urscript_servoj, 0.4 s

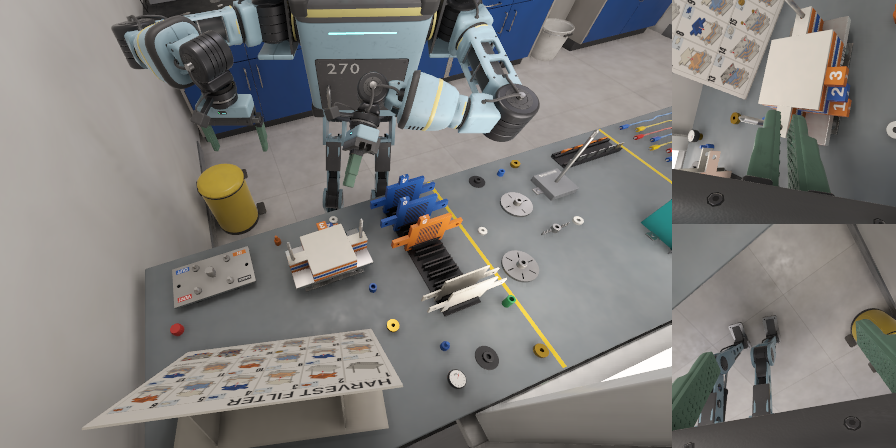R joints 117 61 -82 118 99 -100 58, 419 -290 240, 0 0 -100, 0 -100 0, 110. L joints 97 19 -84 121 28 -90 18, 494 -24 197, 75 -23 -62, -66 -28 -70, 8. Torso joints 450. Base. Camera 985 -10 726, -57 -6 -82, -5 100 -4
servoj([2.0426, 1.0713, -1.4294, 2.0643, 1.7233, -1.7445, 1.0079]) # right
rq_move(0) # right
servoj([1.6974, 0.3236, -1.4713, 2.1050, 0.4809, -1.5641, 0.3083]) # left
rq_move(237) # left
set_torso([0.450])
set_base([0.000, 0.000, 0.0000])

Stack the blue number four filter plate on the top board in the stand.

servoj([2.0376, 1.0707, -1.4326, 2.0635, 1.7201, -1.7416, 1.0070]) # right
servoj([1.6658, 0.5094, -1.3014, 2.2067, 0.8177, -1.5024, 0.2877]) # left
rq_move(234) # left
set_torso([0.451])
set_base([0.000, 0.000, 0.0001])
